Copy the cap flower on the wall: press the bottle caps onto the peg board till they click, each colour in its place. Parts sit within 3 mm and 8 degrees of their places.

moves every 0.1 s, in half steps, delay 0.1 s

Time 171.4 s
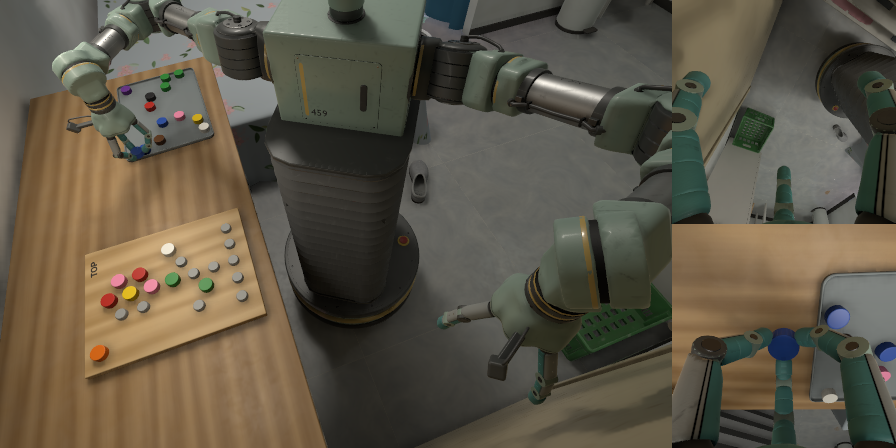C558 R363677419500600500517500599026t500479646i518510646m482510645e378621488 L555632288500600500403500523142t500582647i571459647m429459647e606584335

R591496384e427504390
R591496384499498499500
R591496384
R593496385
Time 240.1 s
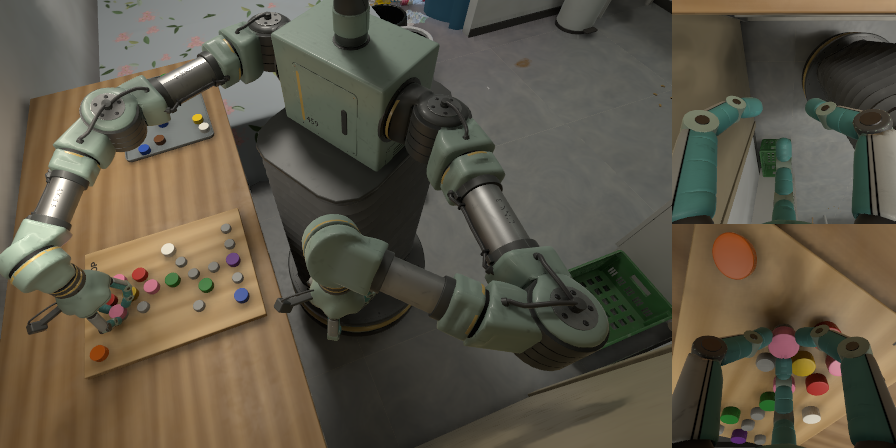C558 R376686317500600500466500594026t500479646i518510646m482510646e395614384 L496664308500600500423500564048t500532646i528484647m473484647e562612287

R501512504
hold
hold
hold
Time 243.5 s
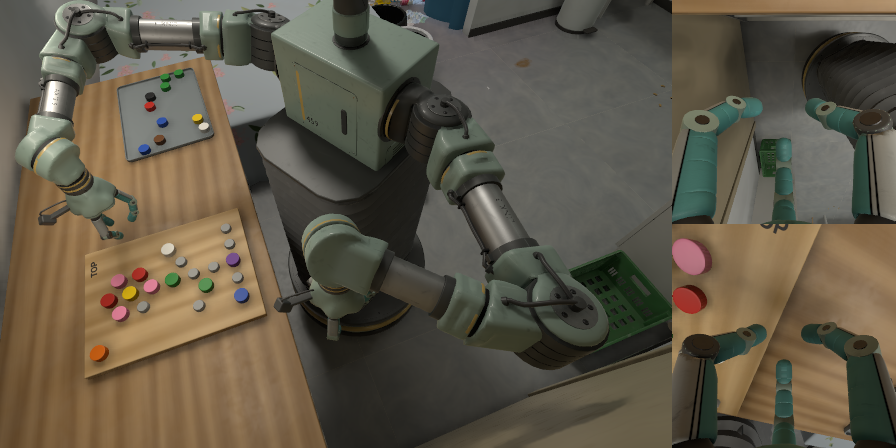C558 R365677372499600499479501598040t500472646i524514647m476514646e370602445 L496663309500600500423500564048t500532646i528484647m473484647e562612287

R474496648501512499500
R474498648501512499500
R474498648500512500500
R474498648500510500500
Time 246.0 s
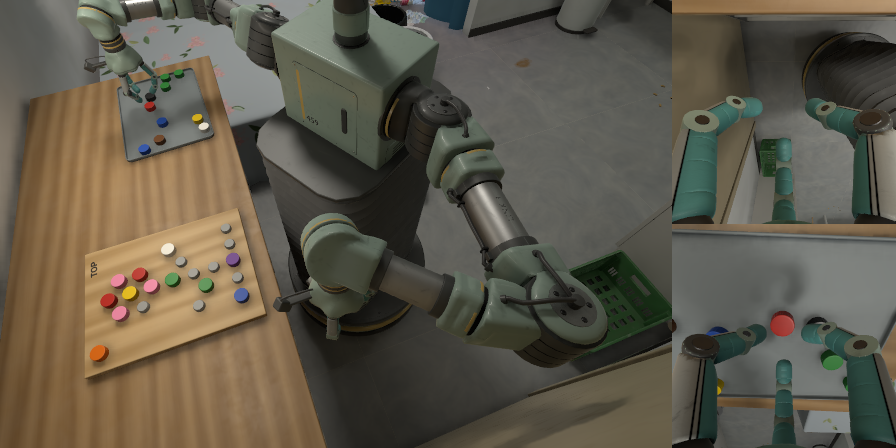C558 R344680489500600500510500599040t500472646i524514647m476514646e406631521 L495663309500600500423500564048t500532646i528484647m473484647e562612287

R503496497
hold
hold
R503496497
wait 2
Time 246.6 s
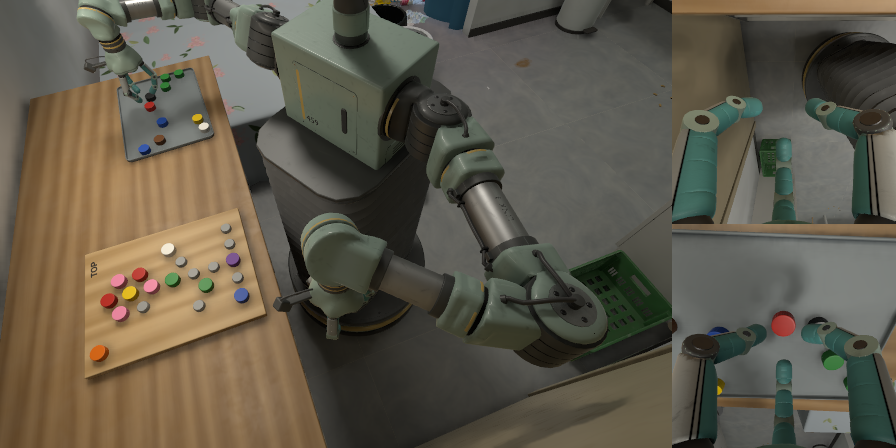C558 R344680488500600500510500599040t500472646i524514647m476514646e406631521 L495663309500600500423500564048t500532646i528484647m473484647e562612287

hold
R503516500
R501534501
R501548501
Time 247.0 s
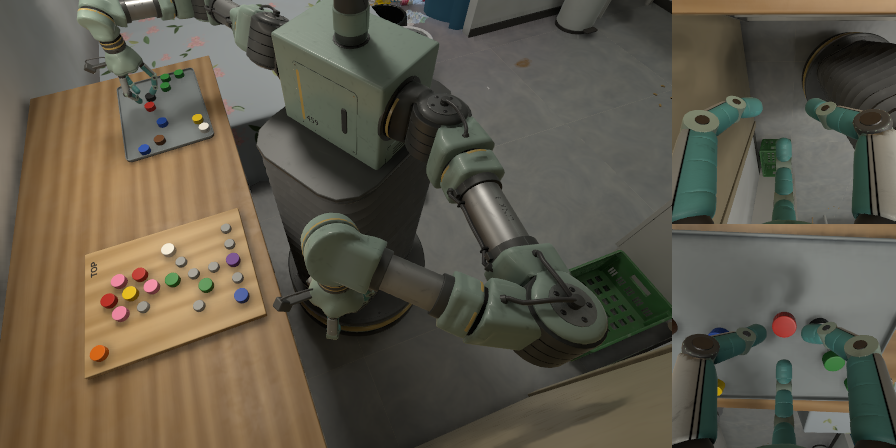C558 R344683488500600500510500599040t500472646i524514647m476514646e406632521 L495663309500600500423500564048t500532646i528484647m473484647e562612287

R501550501t500503501i496498500m503498501
R503540500t500504501i496497500
R503528500t500504500i496497500m504498500
R503514500501500501500t500506500i496497500m505497500
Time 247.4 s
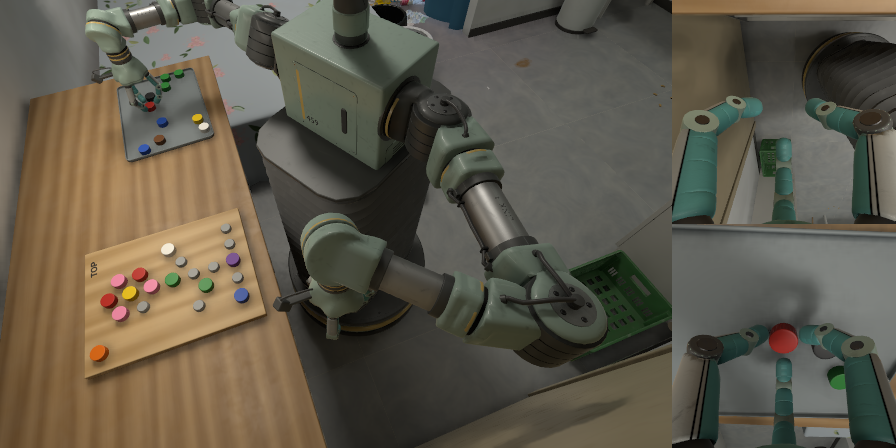C558 R344690488500600500510500599033t500475647i521512647m478512647e406633521 L495663309500600500423500564048t500532646i528484647m473484647e562612287

R503506500t500503499i498499499m503498499
Rt500506498i493496497m507496497
R503498500t500508496i489494494m511493494
R503496500t500510495i486492493m513492493
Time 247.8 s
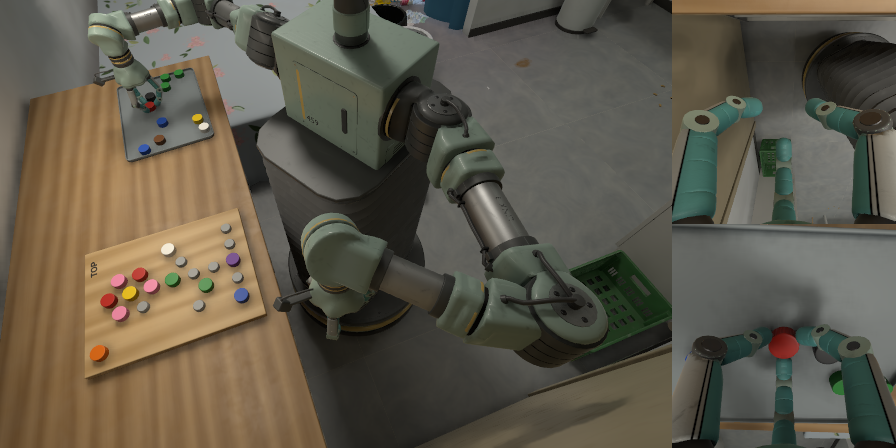C558 R344691488500600500510500599027t500478646i519511646m481511646e407634520 L495663309500600500423500564048t500532646i528484647m473484647e562612287

R503490500t500510496i487493494e497504497
R503472500e494496497
R504450493e496490498
R511428468500498500500e485480492
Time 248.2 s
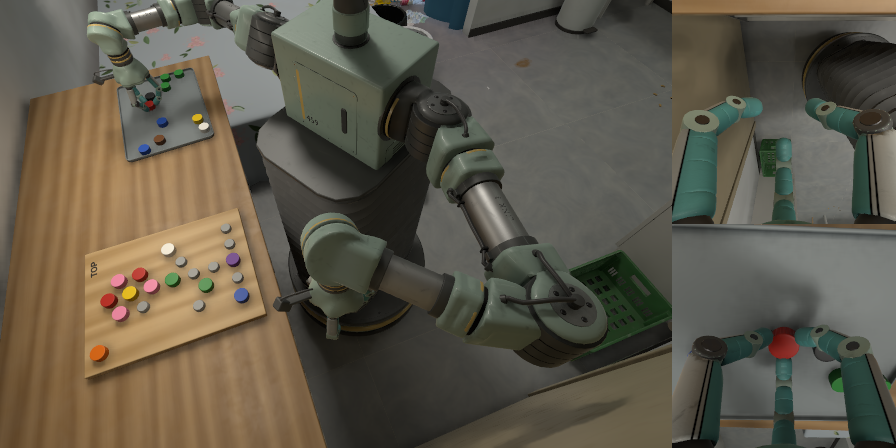C558 R344688488500600500510500599026t500479646i518510646m482510646e407633521 L495663309500600500423500564048t500532646i528484647m473484647e562612287

R519420436500496500500
R527434400500494500500
R534456375500492500500
R538476363500490500500
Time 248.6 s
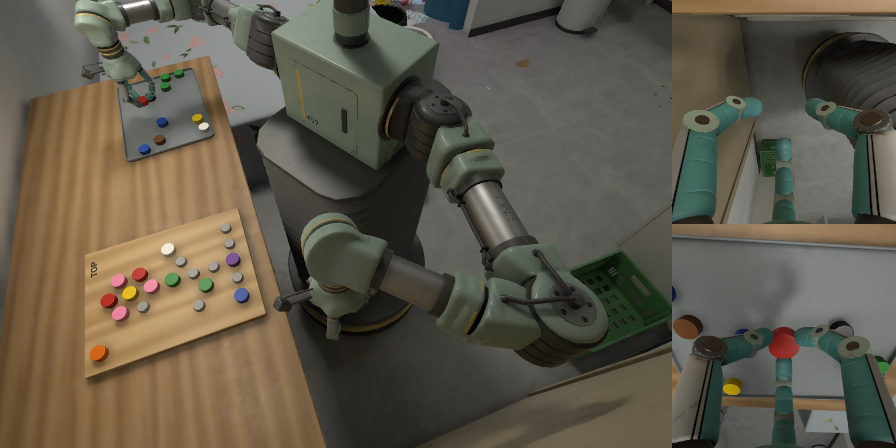C558 R347678475499600500508500600026t500479646i518510646m482510646e402629518 L496663309500600500423500564048t500532646i528484647m473484647e562612287

R540488358500488500500
R541494357499488499500
R541496357499488499500
R541496357499488499500
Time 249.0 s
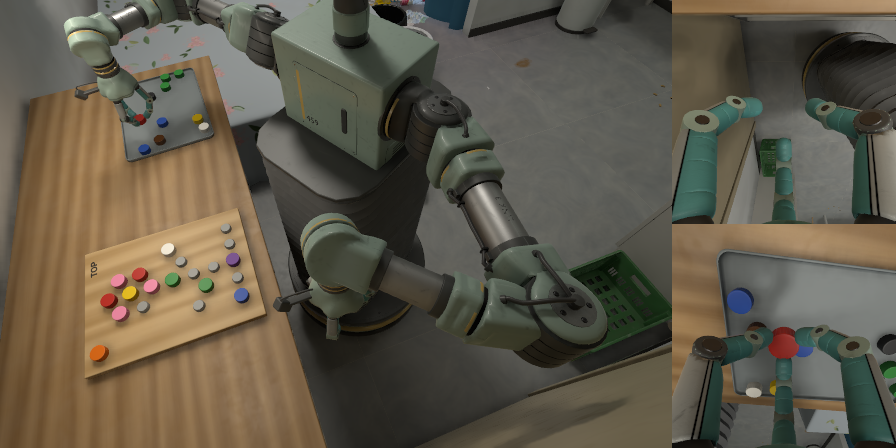C558 R353677451500600501501499600026t500479646i518510646m482510646e392623509 L495663309500600500423500564048t500532646i528484647m473484647e562612287

R540498356500488500500
R540498356499490501500
R541498357497490500500
R541496357497490500500
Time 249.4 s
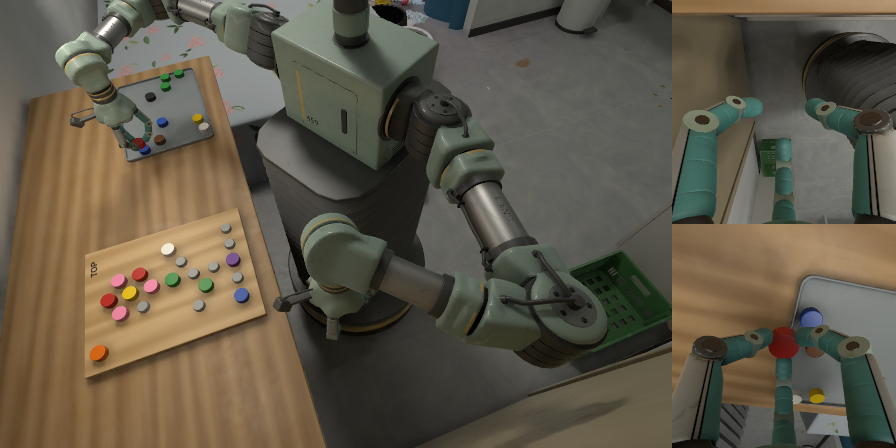C558 R359677427499600501495499600026t500479646i518510646m482510646e381613494 L495663309500600500423500564048t500532646i528484647m473484647e562612287

R541496357499488499500e446450370
R540498356499488499500
R540498356499488499500
R540498356499488501500m513494494
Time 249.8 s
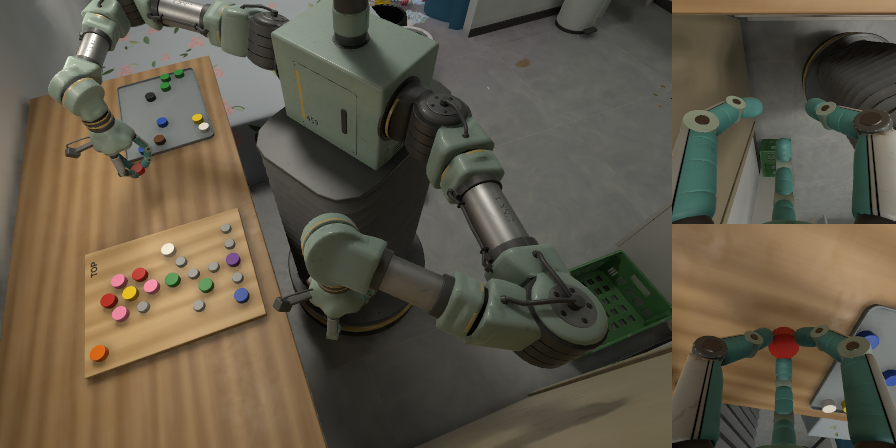C558 R365677404500600501488499599026t500479646i518510646m482510646e373606472 L495663309500600500423500564048t500532646i528484647m473484647e562612287

R540496356499488501500
R540496358499488501500
R538498357497490500500
R540498358499490499500
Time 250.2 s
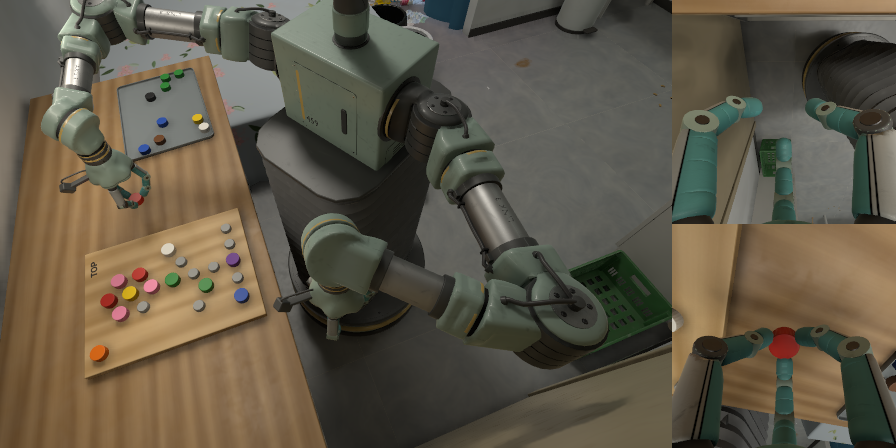C558 R371677380500600501482499598026t500479646i518510646m482511646e370603449 L496663309500600500423500564048t500532646i528484647m473484647e562612287

R538498357499488499500
R541498357499488501500
R538498357499488501500
R540498358499488501500
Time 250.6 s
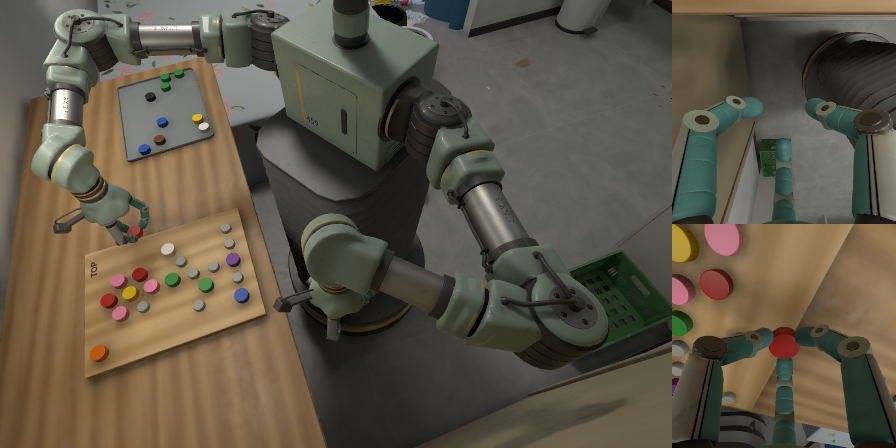C558 R377677356500600501475499597026t500479646i518510646m482511646e373603425 L496664308500600500423500564048t500532646i528484647m473484647e562612287

R540496358497488500500
R538498360499488501500
R537500367499490501500
R532504388499492501500m512492494
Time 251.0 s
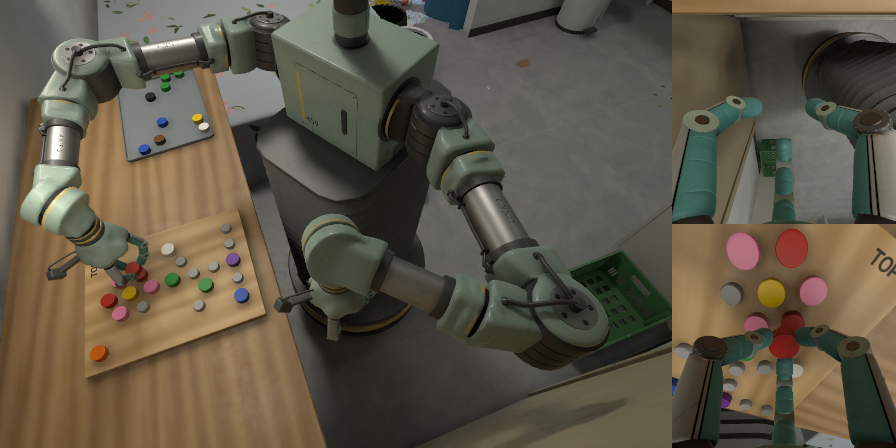C558 R383677333500600501469499595026t500479646i518510646m482511646e382605402 L496664308500600500423500564048t500532646i528484647m473484647e562612287

R524506414497494500500
R514504451497496500500
hold
hold
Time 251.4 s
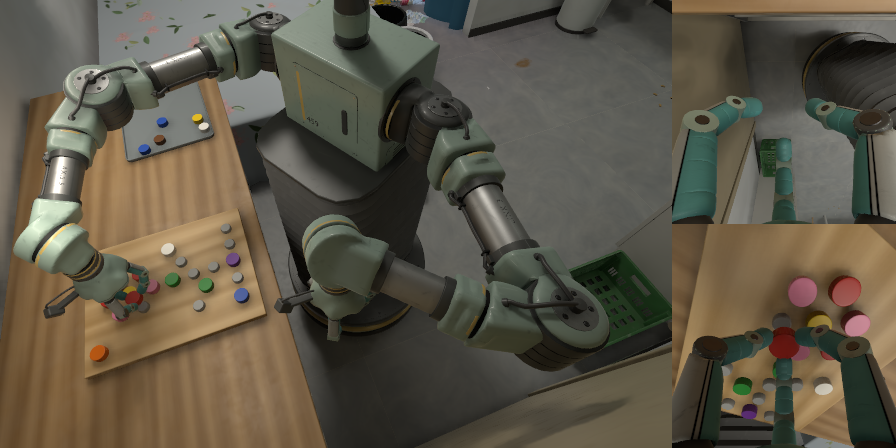C558 R386678321500600500466500594026t500479646i518510646m482511646e389607392 L496664308500600500423500564048t500532646i528484647m473484647e562612287

R501498501
hold
hold
R500512503
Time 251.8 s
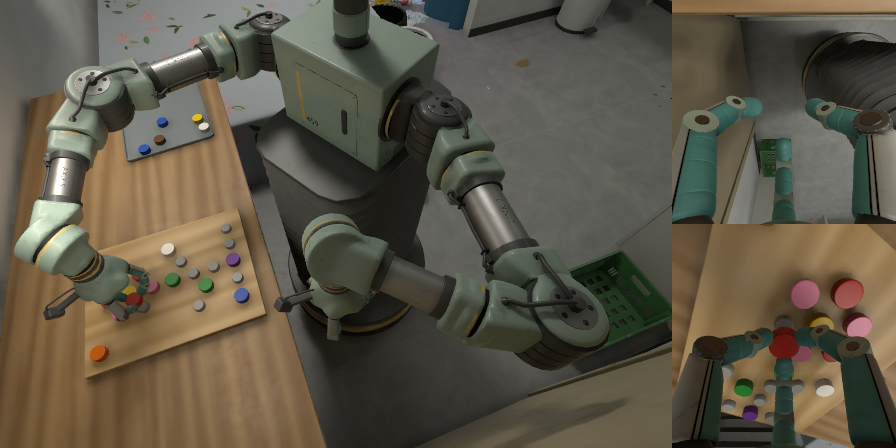C558 R387678321500600500466500594026t500479646i518510646m482511646e389607391 L496664308500600500423500564048t500532646i528484647m473484647e562612287

R499526501
R500536503
R500536503
R500532503
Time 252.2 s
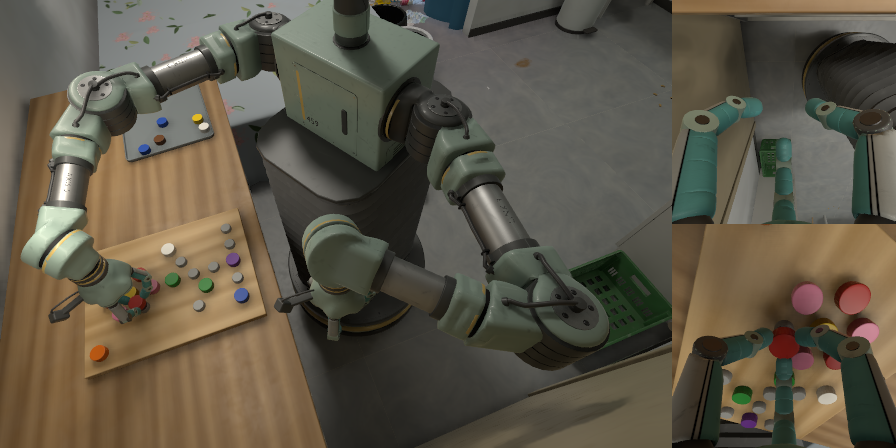C558 R386683321500600500466500594026t500479646i518510646m482511646e389609391 L496664308500600500423500564048t500532646i528484647m473484647e562612287

R500526503
R500520503
R501512504
hold
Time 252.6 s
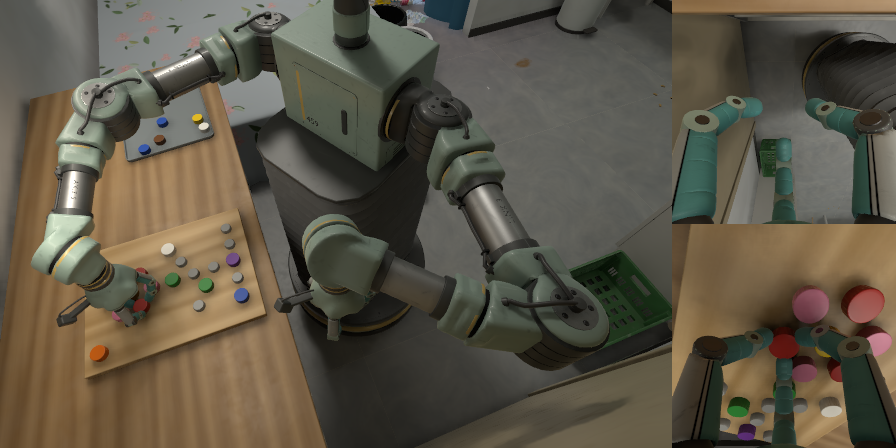C558 R386687321500600500466500594026t500479646i518510646m482511646e389613390 L496664308500600500423500564048t500532646i528484647m473484647e562612287

hold
R500504503t500513494i483491491m517491491
R500510503t500525486i469483478m531483479
R500516503t500536475i458476461m542476461
R500522503t500535475i458476460m542476460
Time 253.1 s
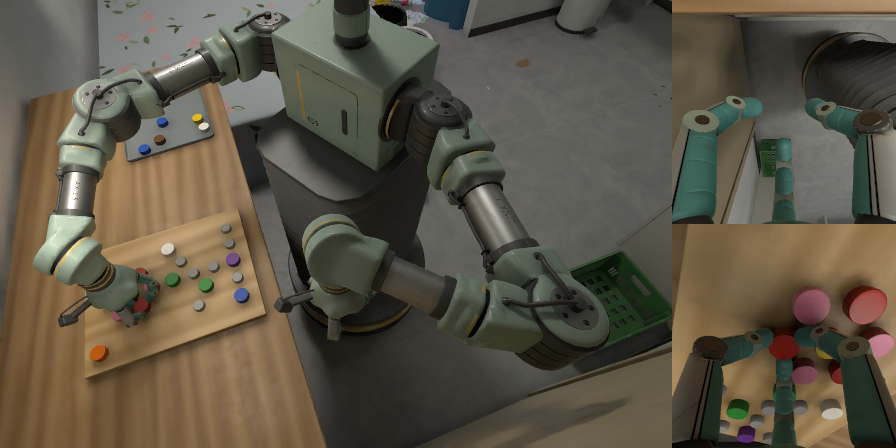C558 R386688321500600500466500594024t500481645i517510645m482511645e390614390 L496663308500600500423500564048t500532646i528484647m473484647e562612287

R501528504
R501532504
R500532506
hold
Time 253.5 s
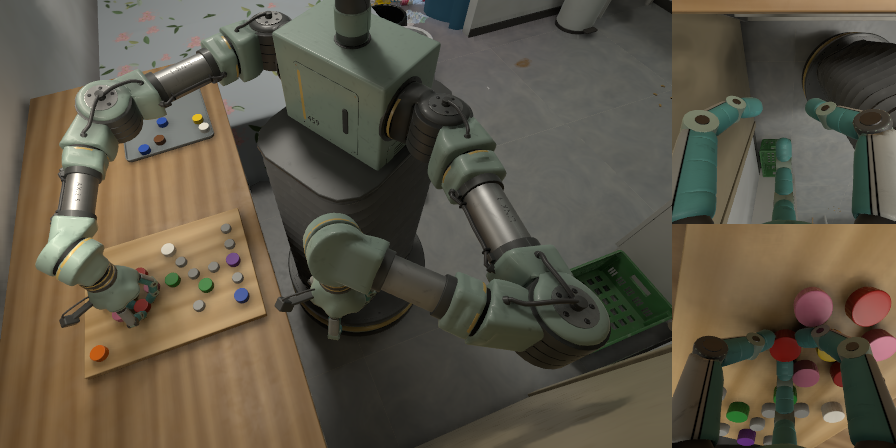C558 R387689320499600499466501594023t500482644i517511645m483511644e390615390 L496663309499600500423500564048t500532646i528484647m473484647e562612287

hold
R498518504t500526484i466480473m534479474
R498510504t500510496i486492494m513492494
R498504504501498499500t500499500i500500501m500500501
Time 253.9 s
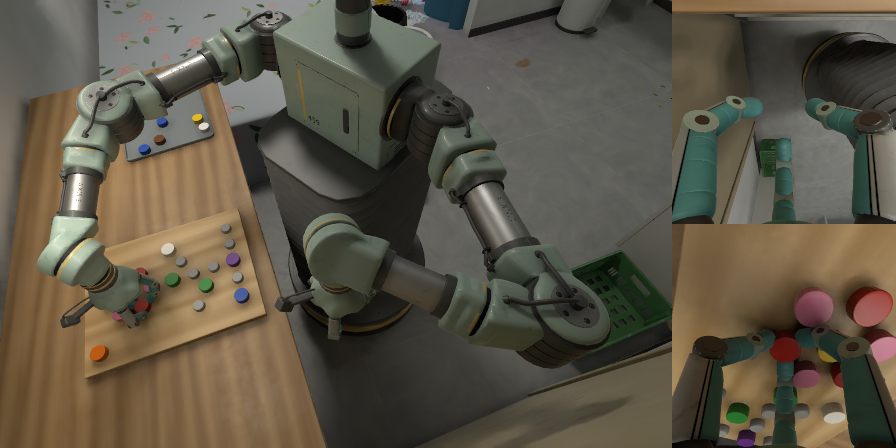C558 R387689321499600499466500594024t500482644i518511645m483511644e390615390 L496663309499600500423500564048t500532646i528484647m473484647e562612287

R498502504t500498500i501501500m499501500
R500498506t500497500i502501500m499501500
R500490506t500501499i500499499m502499499
R501470507t500498500i502501500m500501500
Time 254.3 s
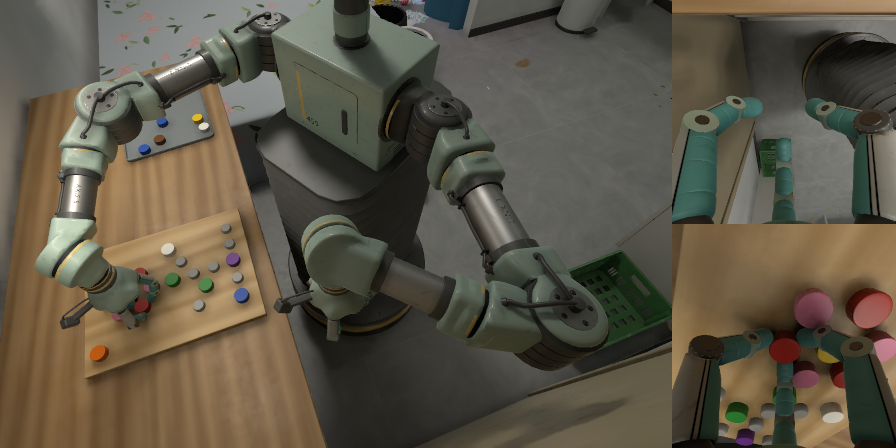C558 R386689321500600500466500594030t500479644i520512645m480513645e390614390 L496664308500600500423500564048t500532646i528484647m473484647e562612287

R500450514
R492434544500502500500
R486434579500504500500t500498500i502501500m498500500
R478450614500506500500t500497501i503501501m497500501
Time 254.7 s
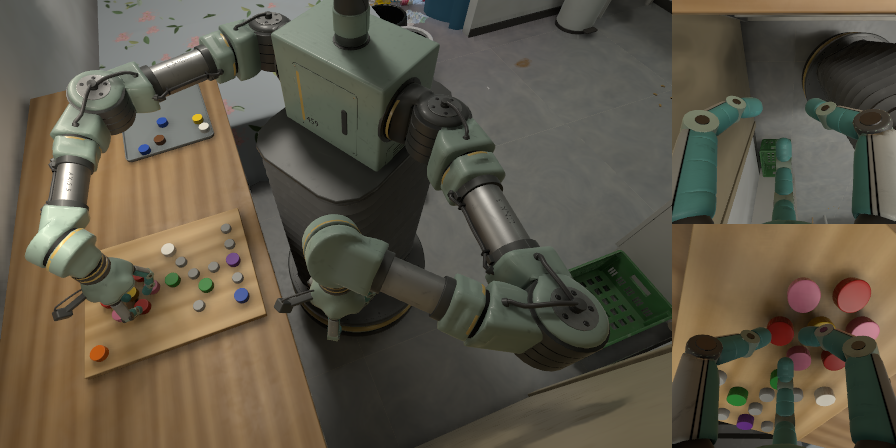C558 R385680326500600500466500594032t500477644i521513645m480513645e386608395 L496664308500600500423500564048t500532646i528484647m473484647e562612287

R476470635500508500500t500496502m496501501
R473486646500508500500t500496502i503501501
R473494646500510500500
R474496648501510499500
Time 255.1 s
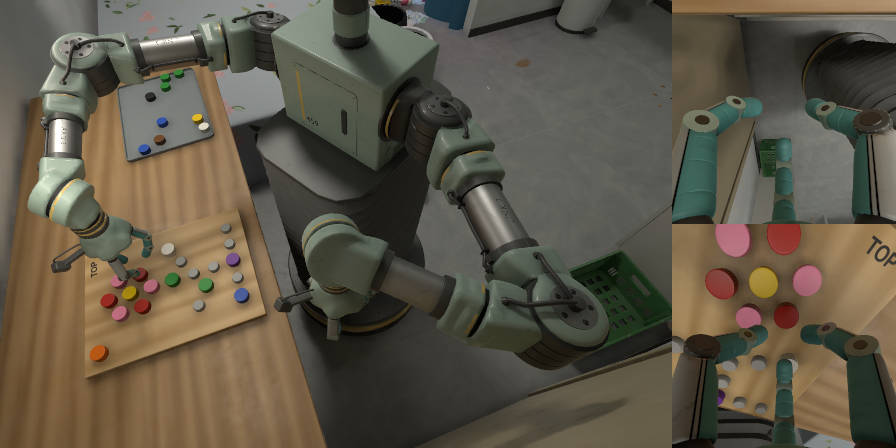C558 R381677348499600499471500596039t500473646i524514646m477514646e375603417 L496663309500600500423500564048t500532646i528484647m473484647e562612287

R473498646501510499500
R474498648501508499500
R473498646501508499500
R474498645501508499500
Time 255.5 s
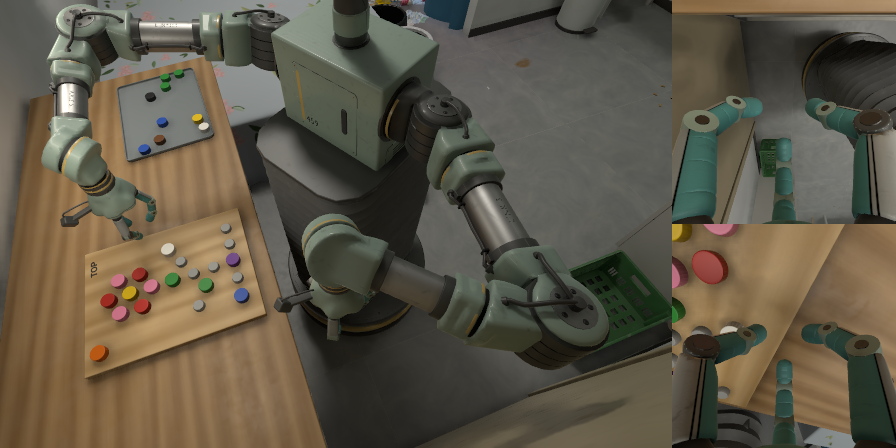C558 R377677369500600500475500597040t500472646i524514646m476514646e371603435 L496663309500600500423500564048t500532646i528484647m473484647e562612287

R474498645501510499500
R474498645500510500500
R474498648500510500500
R476498646501508501500
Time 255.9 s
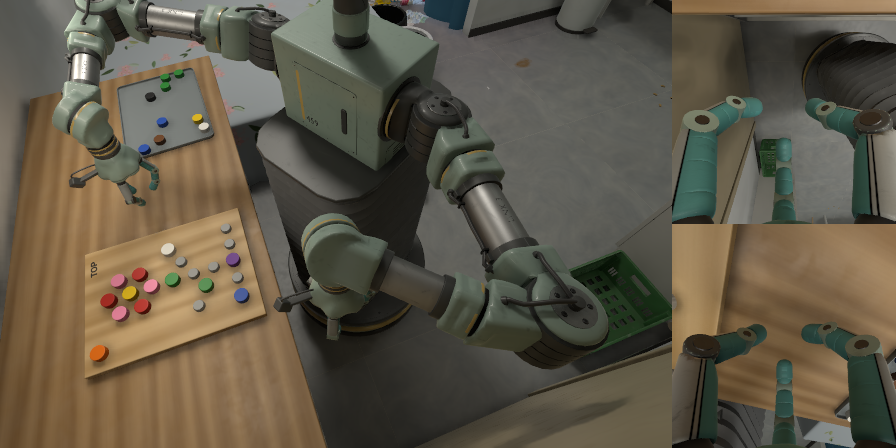C558 R372677395500600499481500598040t500472646i524514646m476514646e371605465 L496663309500600500423500564048t500532646i528484647m473484647e562612287

R474498645501508501500
R474498645503508500500
R474498645501510499500
R474498645501510499500
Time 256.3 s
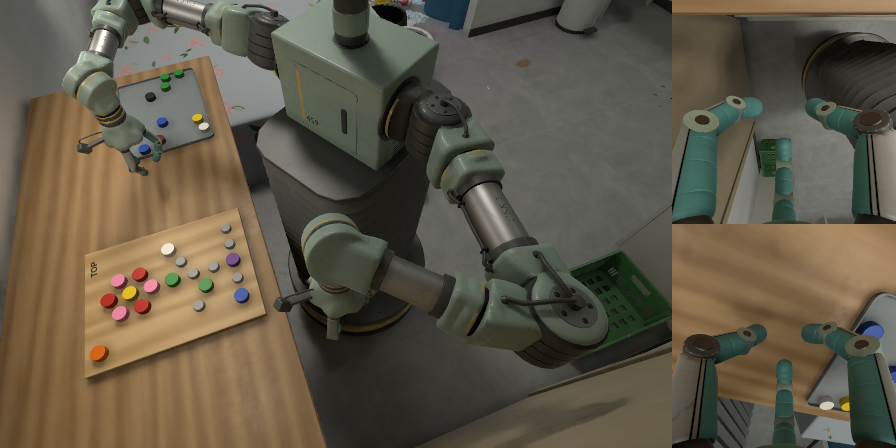C558 R368677419500600500486500599040t500472646i524514646m476514646e379611489 L496663309500600500423500564048t500532646i528484647m473484647e562612287

R476496644500510500500
R474498645500510500500
R474496645501510501500e578570594
R474498645503508500500e577566582
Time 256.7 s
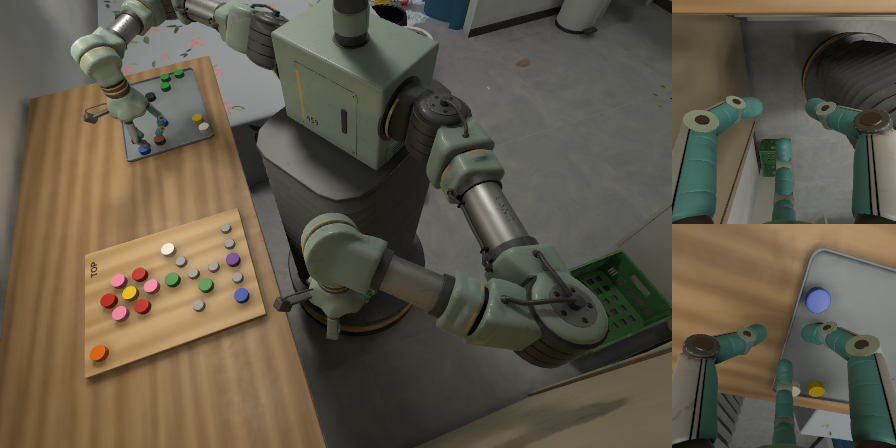C558 R363677443500600499491501600040t500472646i524514646m476514646e391622508 L496663309500600500423500564048t500532646i528484647m473484647e562612287

R476498644503508500500
R476498644501508499500
R474496645501510501500
R474496645501510501500e568520549
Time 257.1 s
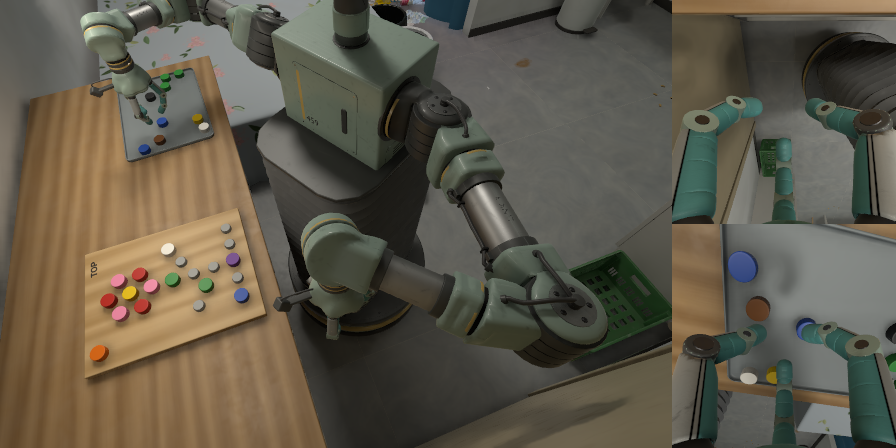C558 R359677466500600499496501600040t500472646i524514646m476514646e404630519 L495663309500600500423500564048t500532646i528484647m473484647e562612287

R474496645501510501500
R476496644503508500500
R476498644503508500500
R474502642501508501500e535494522
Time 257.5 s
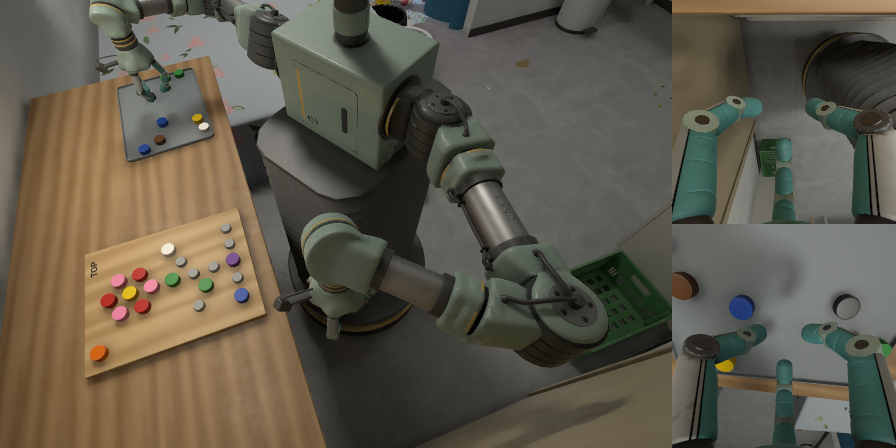C558 R354677490500600500502500600040t500472646i524514646m476514646e414630526 L495663309500600500423500564048t500532646i528484647m473484647e562612287

R476506635501510501500e531498518
R481514611e517506509
R487520583501506501500e511504506
R494516547e506502503
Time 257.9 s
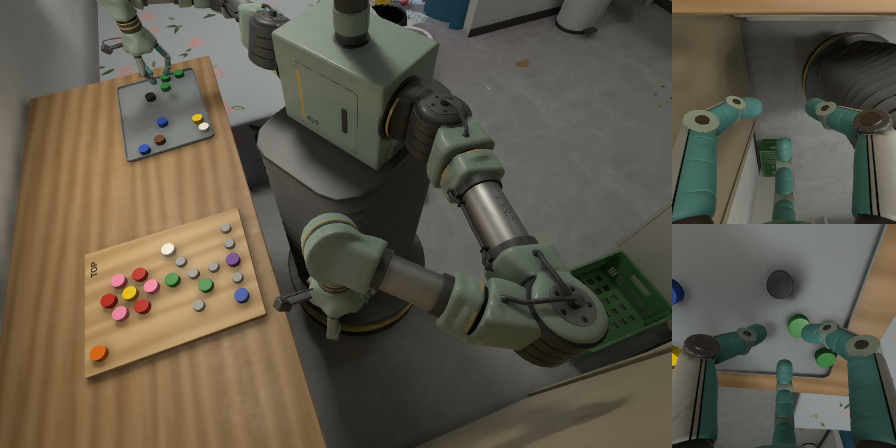C558 R351679510500600500506500600040t500472646i524514646m476514646e418631528 L495663309500600500423500564048t500532646i528484647m473484647e562612287

Re500504500
hold
hold
R503498500500500500500
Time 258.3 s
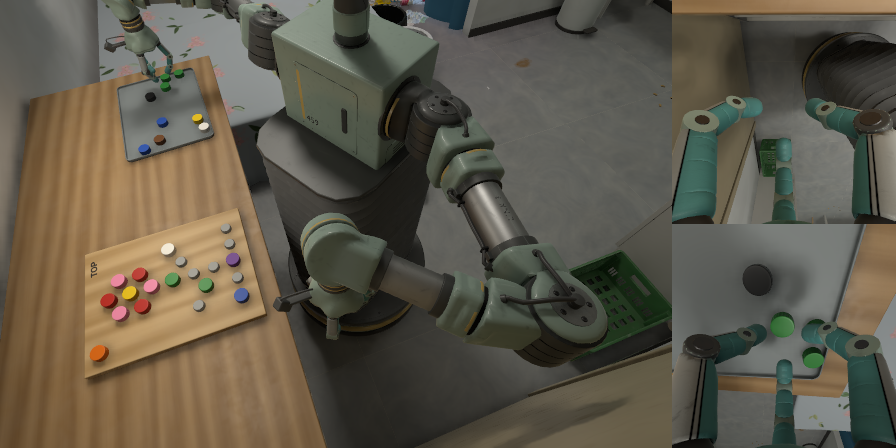C558 R350680512500600500507500600040t500472646i524514646m476514646e418631528 L495663309500600500423500564048t500532646i528484647m473484647e562612287

hold
R503506500
R504524499
R504540499
R504550499
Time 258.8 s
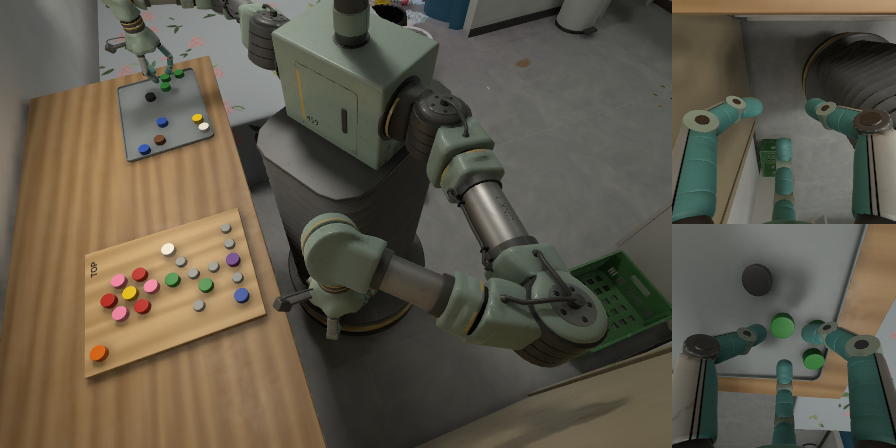C558 R350683512500600500507500600040t500472646i524514646m476514646e419632528 L495663309500600500423500564048t500532646i528484647m473484647e562612287

R503546500t500505500i497498500m503498500
R503534500
R503522500i497498500
R503510500t500505500i497498500m503498500
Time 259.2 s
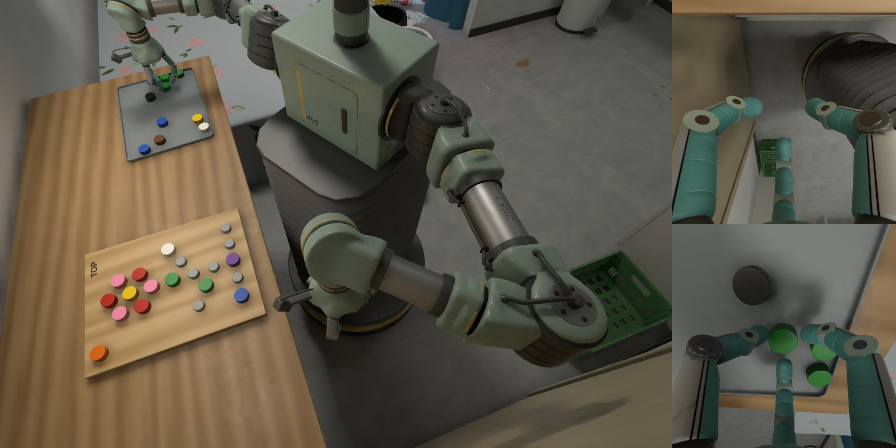C558 R350690512500600500507500600035t500475646i523513646m478513646e419635528 L495663309500600500423500564048t500532646i528484647m473484647e562612287

Ri497498500m503498500
Ri497498500
R503494500t500501500i500501500m499500500
Rt500504498i495497498m504497498
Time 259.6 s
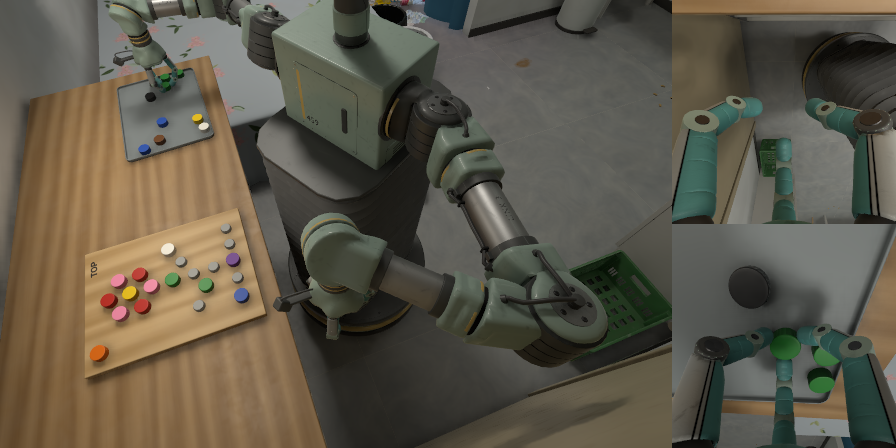C558 R350691512500600500507500600029t500479647i520511647m480512646e419636528 L495663309500600500423500564048t500532646i528484647m473484647e562612287

R503482500t500508496i490494495m510494495e496498498
R501464499t500511495i487492493m514492493e493492498
R508440482500502500500i488492494m513493494
R518422455500504500500t500509496
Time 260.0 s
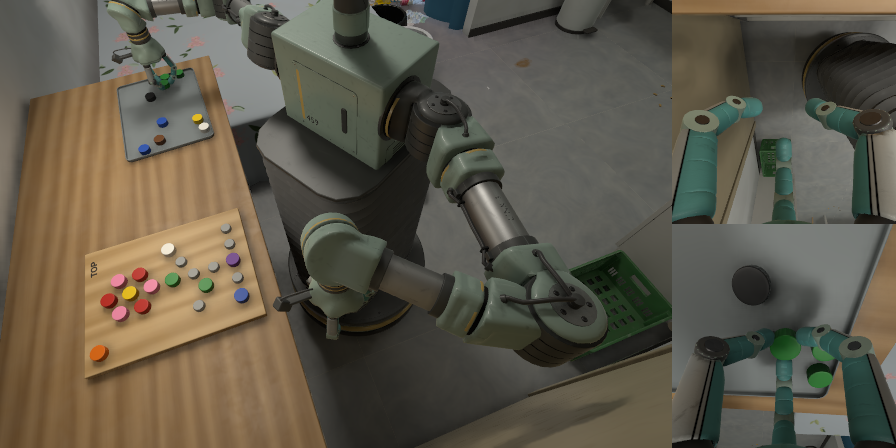C558 R350687512500600500507500600026t500481646i519511645m481511645e419634528 L495663309500600500423500564048t500532646i528484647m473484647e562612287

R531424422500506500500i488493495e491460503
R542442392500510500500e486474497
R546466374500512500500e480492491
R551484364500514500500e469506482
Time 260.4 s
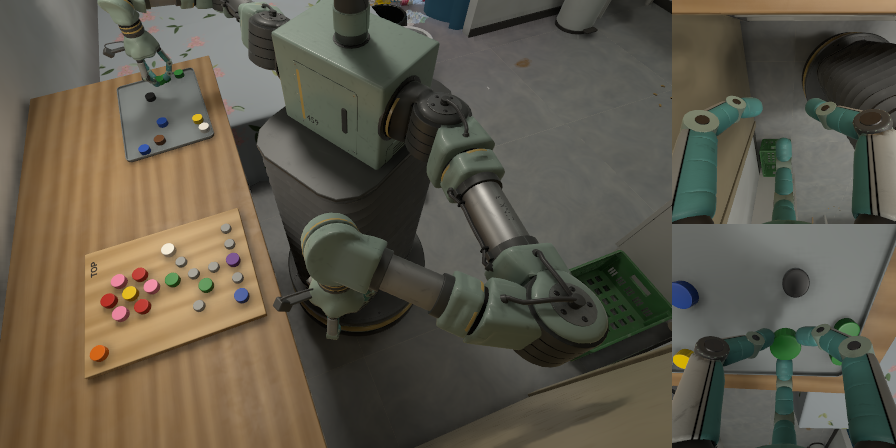C558 R356677496500600500512500599026t500481646i519511646m482511645e418630528 L496663309500600500423500564048t500532646i528484647m473484647e562612287

R552494363500514500500e460510475
R552496363499514499500e451510469
R552498363499514499500e443510460
R552498363499514499500
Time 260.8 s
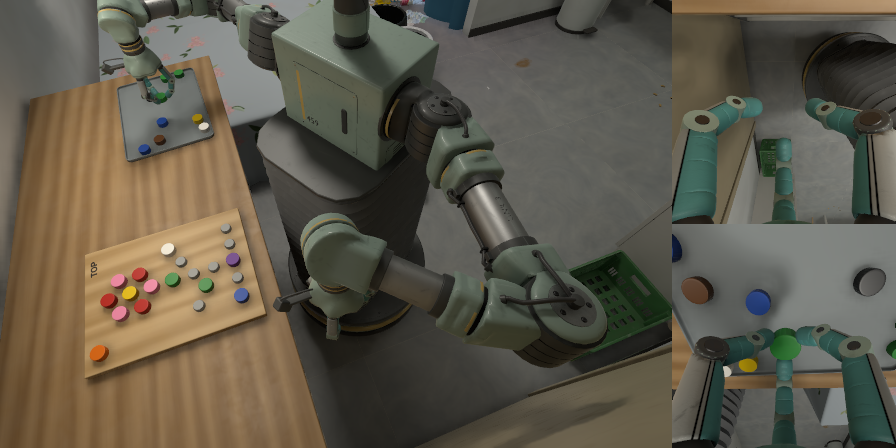C558 R364677474500600501519499598026t500481646i519511646m482511645e411632524 L495663309500600500423500564048t500532646i528484647m473484647e562612287

R551496362499514501500
R551496362499514501500
R552496363499514501500
R551496364499514499500
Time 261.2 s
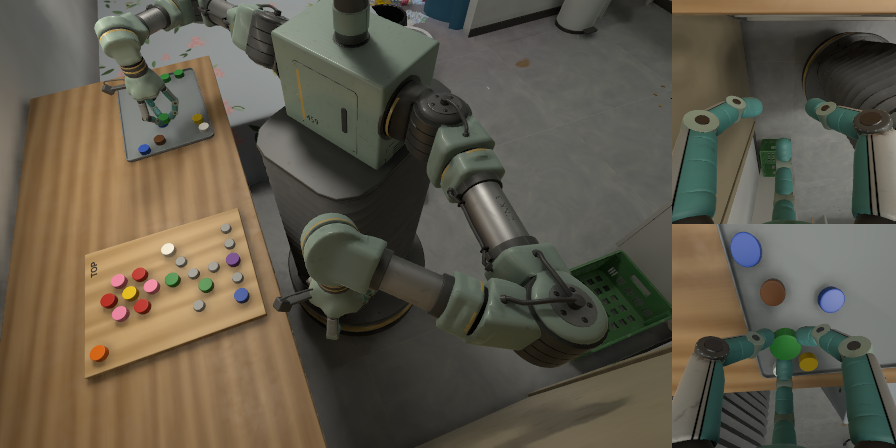C558 R372677451499600501527499596026t500481646i519511646m482511645e398628515 L495663309500600500423500564048t500532646i528484647m473484647e562612287

R551496364499516499500
R552498363499516499500e409410391
R551498362497516500500e413418373
R553498360497514500500e421428360
